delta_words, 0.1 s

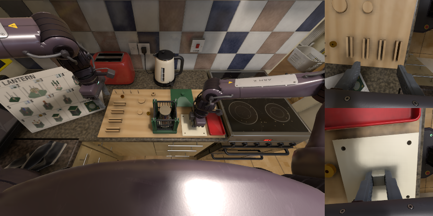R 186 590 268, 0 100 0, -1 0 -100, 21. L -271 406 308, 0 100 0, 0 0 -100, 66. Base. Head 0 57. Camera 629, 0 84 54, 100 0 0

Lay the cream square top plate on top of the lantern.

R up 30 close 10 L right 0 B500500500 E501500
